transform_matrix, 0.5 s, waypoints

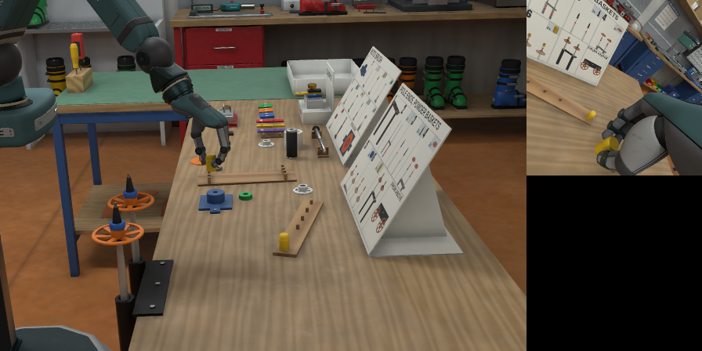R 570 -298 189, 1 0 -100, 85 -53 1, 14, tips 15 30 124, 24 58 125, 7 59 125. Base. Camera 644 -1673 631, 2 94 -33, 100 -3 -2
matrix: 0.531 0.847 0.014 0.570 0.848 -0.531 -0.005 -0.298 0.004 0.015 -1.000 0.189; gripper: 0.014; thumb: 0.015 0.030 0.124; index: 0.024 0.058 0.125; middle: 0.007 0.059 0.125
base: 0.000 0.000 0.000

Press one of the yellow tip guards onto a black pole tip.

matrix: 0.676 0.737 0.002 0.480 0.737 -0.676 -0.002 -0.366 0.000 0.002 -1.000 0.235; gripper: 0.000; thumb: 0.016 0.040 0.121; index: 0.023 0.054 0.123; middle: 0.006 0.055 0.123
